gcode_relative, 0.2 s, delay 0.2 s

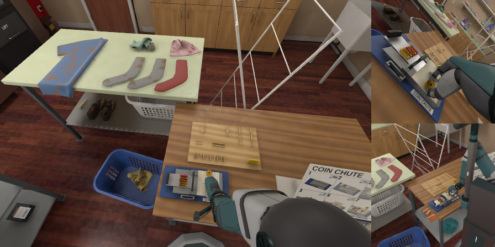R 60 404 69, 0 0 -100, 4 100 0, 12, tips 10 26 124, 18 62 126, 7 45 71. Base. Head 85 55. Camera -53 245 825, 5 57 -82, 100 -9 0

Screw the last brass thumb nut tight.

G91 G1 X0.0 Y0.0 Z0.0 A0.0 B0.0 C0.0 S18.4
M100 (thumb) -0.7 -4.4 -0.7
M100 (index) 0.1 2.8 -0.8
